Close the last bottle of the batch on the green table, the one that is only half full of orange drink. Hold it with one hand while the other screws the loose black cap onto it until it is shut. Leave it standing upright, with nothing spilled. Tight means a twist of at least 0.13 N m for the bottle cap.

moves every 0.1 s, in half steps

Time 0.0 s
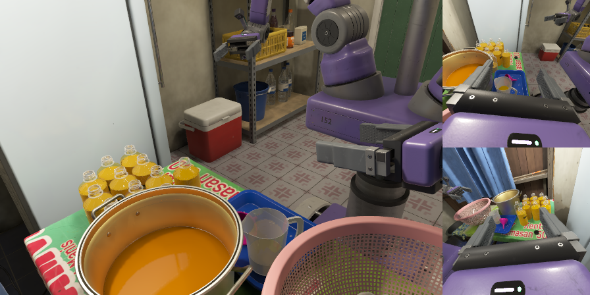C529 R506557482458513410411510544094e544480510 L543557347440525576579509560094e620494342

R500500500500500500460
R496502495
R490504486503498499500
R476508467510496499500
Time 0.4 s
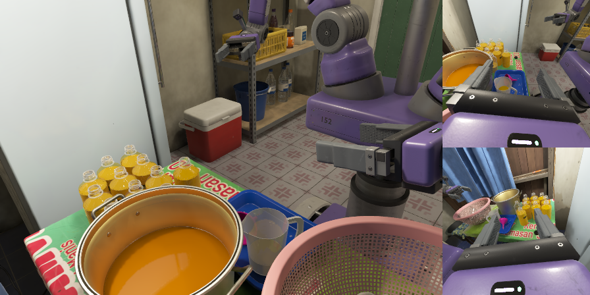C529 R504558480459514410410509543066e544480510 L543557347440525576579509560094e620494342

R463514447517494497500
R453520429525490495500
R447526417532484495500
R444530413538482494500
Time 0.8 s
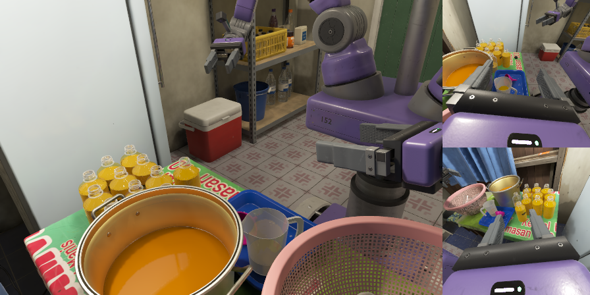C529 R494563464468534411407505535054e543476502 L543557347440525576579509560094e620494342

R445530412542482494500
R448532411545480494500
R453532412546480492500
R454532410543482492500
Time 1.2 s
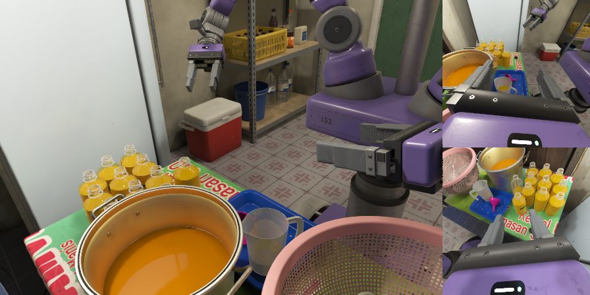C529 R483570444484562423402501521054e540474494 L543557347440525576579509560094e620494342

R455532408540484493500
R457532405534486496500
R460530404527488499500
R465530400518492498500
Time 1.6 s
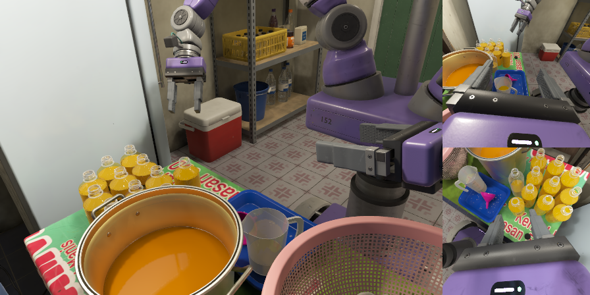C529 R474576423493579439401500511054e529479486 L543557347440525576579509560094e620494342

R471530395508498498500
R478532395
R485534395
R491532404
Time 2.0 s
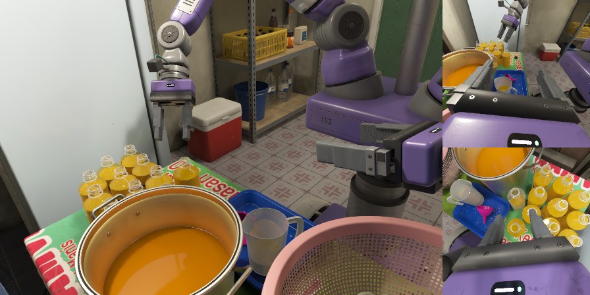C529 R470583400494580440401500510054e519487472 L543557347440525576579509560094e620494342

R496528414
R501522436
R503516459
R504508479
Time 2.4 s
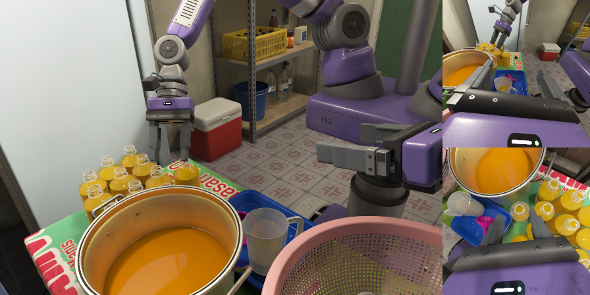C529 R470588388494580440401500511054e515492462 L543557347440525576579509560094e620494342

hold
hold
R500500500
hold
R498506496
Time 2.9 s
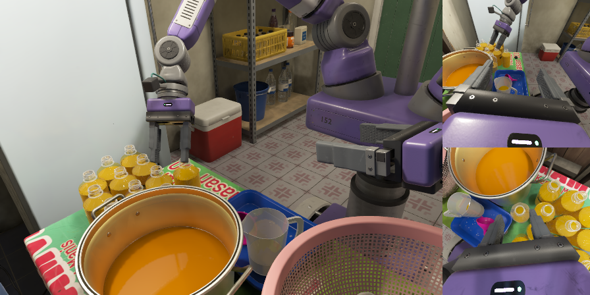C529 R470588387494580440401500511054e514492462 L543557347440525576579509560094e620494342

R497514491
R493526481
R490536472
R490538472
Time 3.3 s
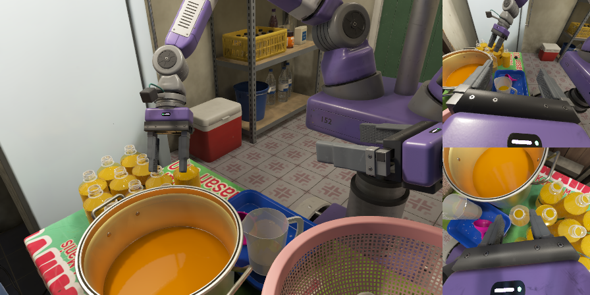C529 R469593383494580440401501511054e512496458 L543557347440525576579509560094e620494342

R491532477
R494522484
R497514491
R498506496
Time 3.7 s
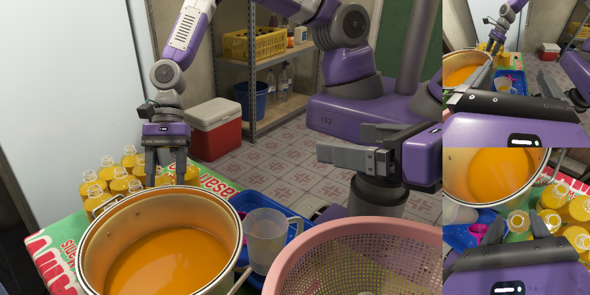C529 R467598380494580440401501511054e509501455 L543557347440525576579509560094e620494342

hold
hold
R500500500500500500462
hold
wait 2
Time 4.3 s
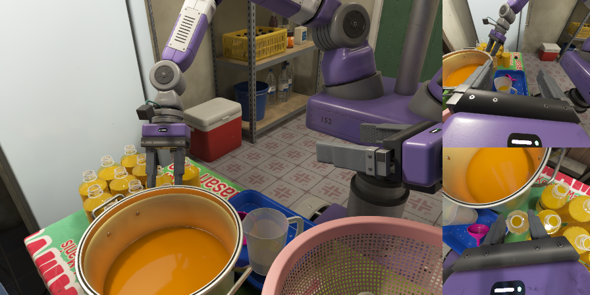C529 R467599379494580440401500511040e509502455 L543557347440525576579509560094e620494342

hold
hold
hold
hold
R500496500
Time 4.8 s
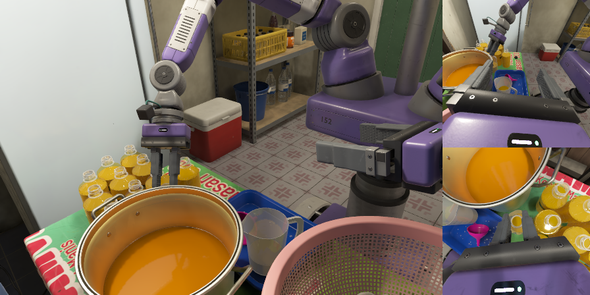C529 R467599379494580440401500511026e509501455 L543557347440525576579509560094e620494342

R502490501
R502476501
R503462502e513476509
R516446505e521462516
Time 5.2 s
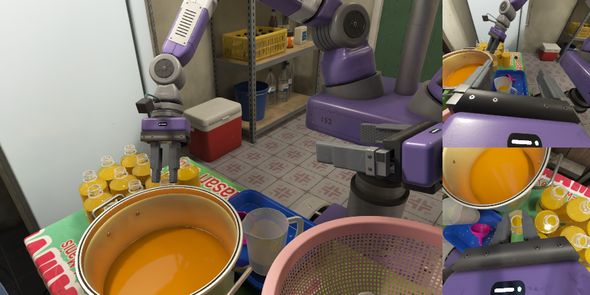C529 R467594380494580440401500511026e511498456 L543557347440525576579509560094e620494342

R534442510500498500500
R561458516500494500500
R583484523500492500500
R587498535500492500500
